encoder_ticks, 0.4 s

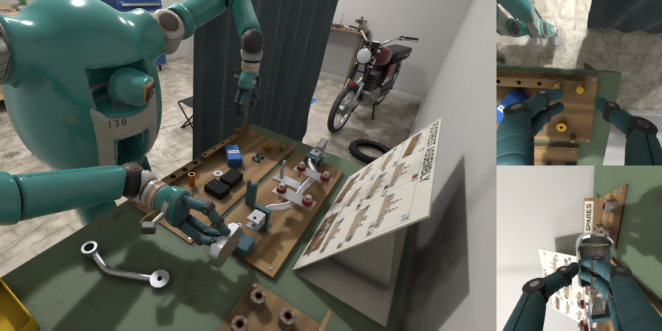R joints 72 52 -92 118 153 80 109, 559 -123 940, 99 11 -10, -10 -5 -99, 0, tips 0 -7 144, 12 6 146, -12 6 146. L joints 58 114 -58 138 97 -68 -46, 279 378 942, 1 1 -100, -1 100 1, 46, tips 0 32 145, 12 -31 146, -12 -31 146. Torso joints 472. Base. Camera 763 -406 1346, -41 71 -57, 83 55 9
2863,2640,1004,3390,3794,2959,3287,0,0,-7,144,12,6,146,-12,6,146,2709,3343,1384,3618,3151,1279,1520,46,0,32,145,12,-31,146,-12,-31,146,472,0,0,2048

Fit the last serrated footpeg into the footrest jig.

2852,2596,1031,3372,3833,3034,3281,0,0,24,123,12,-20,129,-12,-24,127,2710,3343,1385,3618,3152,1279,1519,46,0,32,145,12,-31,146,-12,-31,146,472,0,0,2048
